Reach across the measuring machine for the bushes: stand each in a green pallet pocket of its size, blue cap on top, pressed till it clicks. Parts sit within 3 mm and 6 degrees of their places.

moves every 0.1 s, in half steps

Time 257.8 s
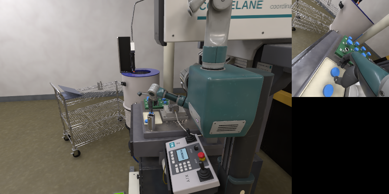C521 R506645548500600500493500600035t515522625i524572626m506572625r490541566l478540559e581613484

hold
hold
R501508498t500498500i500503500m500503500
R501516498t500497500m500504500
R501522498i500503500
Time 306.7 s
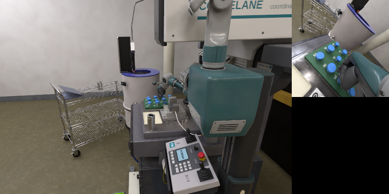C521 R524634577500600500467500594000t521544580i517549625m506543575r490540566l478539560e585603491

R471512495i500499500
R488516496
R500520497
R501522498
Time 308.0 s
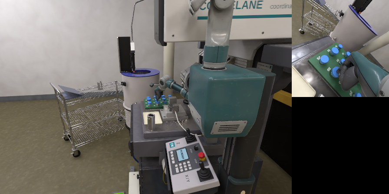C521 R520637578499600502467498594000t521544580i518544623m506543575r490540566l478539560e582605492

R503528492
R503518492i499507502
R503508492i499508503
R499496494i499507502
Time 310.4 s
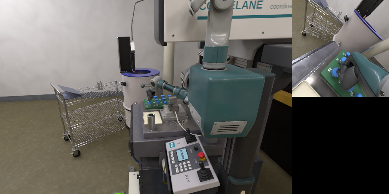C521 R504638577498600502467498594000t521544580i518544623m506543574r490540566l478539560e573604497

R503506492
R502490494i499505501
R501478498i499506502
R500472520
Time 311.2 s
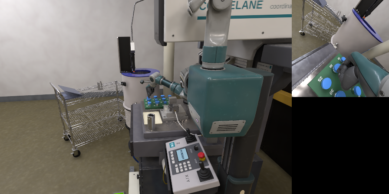C521 R503634589500600500467500594000t521544580i517547624m506543574r490540566l478539560e567597503

R497506533
R500512513
R502518501i500502501
R502520497
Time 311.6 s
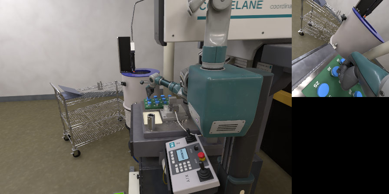C521 R502636592500600500467500594000t521544580i518546624m506543574r490540566l478539560e564596504

R502520497e496498502
R502526497
R502530497i499503501
R504530495
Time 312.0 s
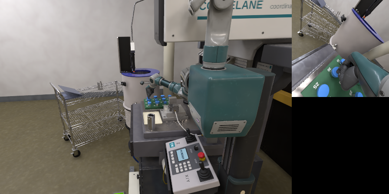C521 R502637593499600501467498594000t521544580i518543623m506543574r490540566l478539560e563595505

Ri499506502
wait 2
R503516492
R505506494
R507492495i499507502
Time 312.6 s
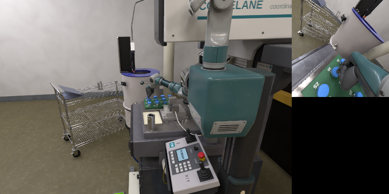C521 R502637593499600501467499594000t521544580i518544623m506543574r490540566l478539560e563595505

R514482495i498507502
R535480497i498507502
R556484496i499503501
R571494500i500501500
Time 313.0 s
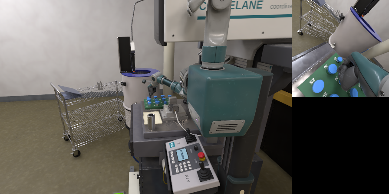C521 R509634593500600500467500594000t521544580i517549625m506543574r490540566l478539560e568596504

R567500502i500499500
R547512501
R524518499i500499500
R508522499
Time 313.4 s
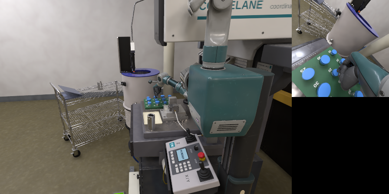C521 R519636593500600500467500594000t521544580i517549625m506543574r490540566l478539560e573597501

R502520497
R500520497
R500520497
R502526497
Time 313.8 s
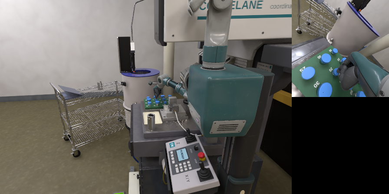C521 R519639594499600501467499594000t521544580i517546624m506543574r490540566l478539560e572598501

R502530497
R504528495i500502501
Ri499504501
hold
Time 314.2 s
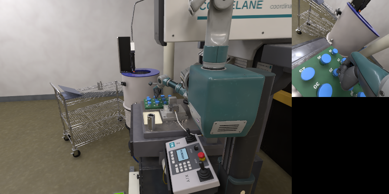C521 R518639594499600502467498594000t521544580i518545623m506543574r490540566l478539560e572598501

Ri499504501
hold
Ri499505502
hold
R503520492i499506502
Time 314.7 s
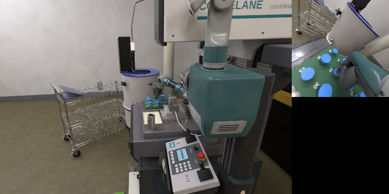C521 R518639594499600502467498594000t521544580i518545623m506543574r490540566l478539560e572598501

R503512492i499507502
R503498492i499507502
R504482495i499507502
R501472506i499507502
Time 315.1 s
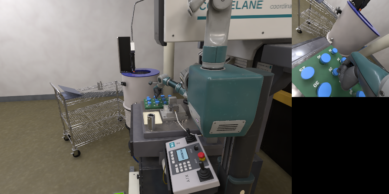C521 R519637594500600500467500594000t521544580i517548625m506543574r490540566l478539560e572598501

R496468528i499504501
R496480550i500499500
R495492568
R495502565
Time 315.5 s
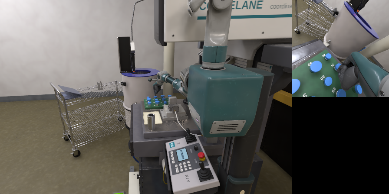C521 R518635605500600499467500594000t521544580i517548625m506543574r490540566l478539560e566591507

R497508546
R503512522
R503516505
R502518497
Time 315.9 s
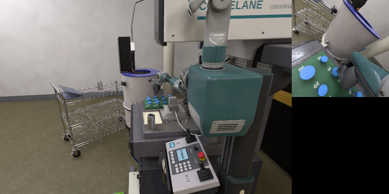C521 R518637610500600500467500594000t521544580i517548624m506543574r490540566l478539560e558586510

R501520496
R502524494
R503528492
R505530491
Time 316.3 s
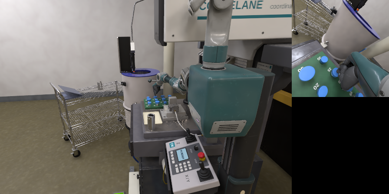C521 R518638611499600502467498594000t521544580i518545624m506543574r490540566l478539560e557585510

hold
Ri499504501
Ri499505502
Ri499506502
hold
Ri499507502
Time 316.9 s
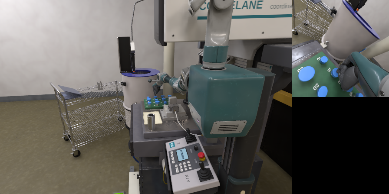C521 R518638611499600502467498594000t521544580i518545623m506543574r490540566l478539560e556585510

hold
R504518488
R506504489i498509503
R507490491i498510503
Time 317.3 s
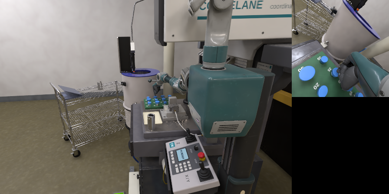C521 R518638611499600501467499594000t521544580i517547624m506543574r490540566l478539560e557585510

R513478493i499505502
R539476495i500501500
R568480497i500498500
R595492498i501496499e544494496
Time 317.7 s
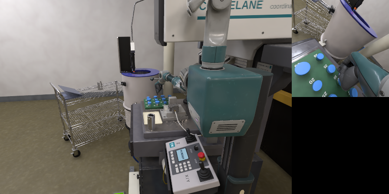C521 R525634611500600500467500594000t521544580i517552626m506543574r490540566l478539560e563586510

R604496500i501496499
R603500502
R590500502
R566506501
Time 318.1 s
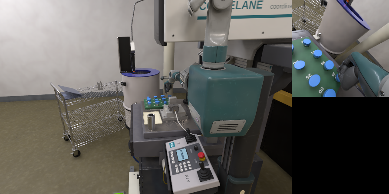C521 R546634612499600500467500594000t521544580i517548625m506543574r490540566l478539560e572585508

R541512499
R518518496
R507520495
R499520494
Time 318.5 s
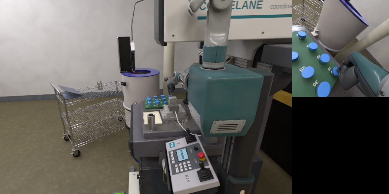C521 R551638612499600500467500594000t521544580i518548624m506543574r490540566l478539560e573585508

R499520494i499501500
R501526493i499501500
R501530493
R503528492i499504502
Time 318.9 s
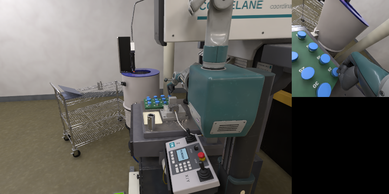C521 R551638613499600502467498594000t521544580i518545623m506543574r490540566l478539560e571585508

hold
Ri499505502
hold
Ri499506502
Ri499507502
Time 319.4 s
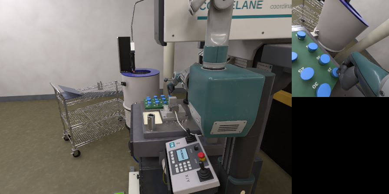C521 R551638613499600502466498594000t521544580i518544623m506543574r490540566l478539560e570584509

hold
R504522488i499508503
R504510488i498510503
R504498488i498510503
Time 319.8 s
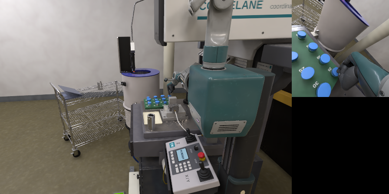C521 R551638613499600501467499594000t521544580i517547624m506543574r490540566l478539560e571585509

R503484490
R500474480i499502501
R499472459i500497500
R503484434i501495499
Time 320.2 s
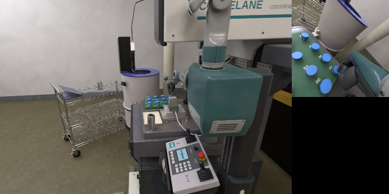C521 R551635609500600500467500594000t521544580i517552625m506543574r490540566l478539560e577588505

R505492422i500497500
R504502430i500498499
R501508450i500499500
R498514470
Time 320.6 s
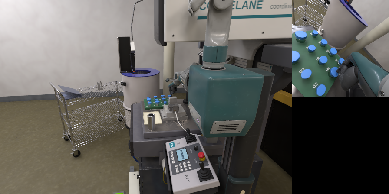C521 R553635596500600501467499594000t521544580i517546624m506543574r490540566l478539560e587597495

R497516488
R498520496
R498520499
R500524497
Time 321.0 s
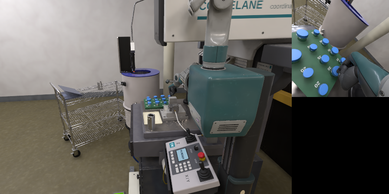C521 R552637595499600501467499594000t521544580i518545624m506543574r490540566l478539560e587598494

R501528496
R501530496
hold
hold
hold
